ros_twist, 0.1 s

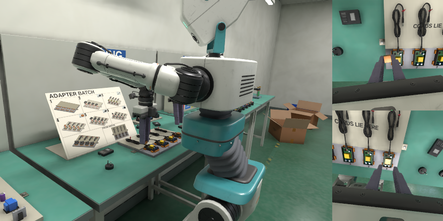R 320 -188 900, -14 0 -99, 0 -100 0, 34. L 333 88 867, 0 1 -100, 13 -99 -1, 21. Base. Camera -267 782 1227, 56 -80 -23, -81 -58 5

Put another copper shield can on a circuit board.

right_twist: {linear: {x: 0.000, y: 0.000, z: 0.000}, angular: {x: 0.00, y: 0.00, z: 0.00}}
right_gripper: {position: 0.034}
left_twist: {linear: {x: -0.041, y: -0.098, z: -0.006}, angular: {x: -0.03, y: -0.02, z: -0.36}}
left_gripper: {position: 0.017}
cmd_vel: {linear: {x: 0.000, y: 0.000}, angular: {z: 0.00}}
